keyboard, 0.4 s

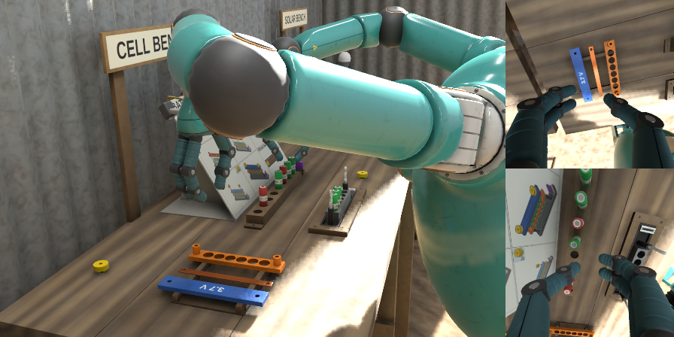R 70 354 1166, 2 100 -1, 99 -2 -10, 26, tips 0 -22 145, 12 21 146, -12 21 147. L -83 280 770, 0 100 1, 60 0 80, 39, tips 0 29 146, 12 -27 146, -12 -27 146. Base. Camera 1322, -1 31 95, 100 4 0

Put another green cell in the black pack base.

R> a24 f34 w23 j1 L> x1
